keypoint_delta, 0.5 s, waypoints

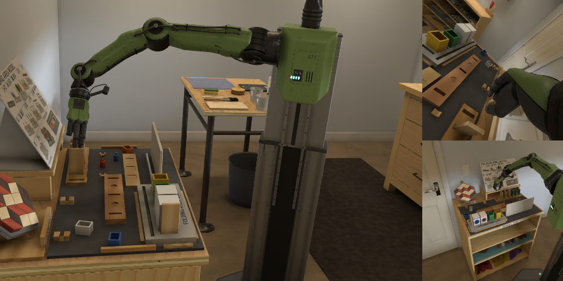R -385 544 1390, -14 99 -5, 22 -2 -98, 18, tips 15 30 125, 24 63 126, 6 63 125, -10 40 66. Base. Camera 701, 3 34 94, 100 -8 0

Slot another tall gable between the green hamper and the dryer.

R487515546495498499493500507t500500500i500500500m500500500r500500500 B500500500
